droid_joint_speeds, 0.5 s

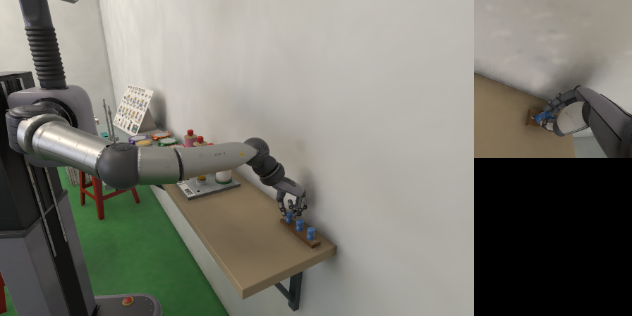R joints 81 38 95 65 -119 -56 40, 676 -196 41, 0 0 -100, 100 -8 0, 11, tips 13 26 105, 20 49 106, 5 50 106, -8 34 54. Torso joints 762. Base. Camera 491 -835 462, 7 92 -38, 100 -7 -1

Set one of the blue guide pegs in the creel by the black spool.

[0.05, 0.01, 0.06, 0.03, 0.02, -0.10, -0.04, 1.00, 0.000, 0.000, 0.000, 0.000, -0.002, -0.001, 0.000, -0.002, -0.001, 0.000, 0.000, -0.005, -0.003, 0.000, 0.000, 0.000]
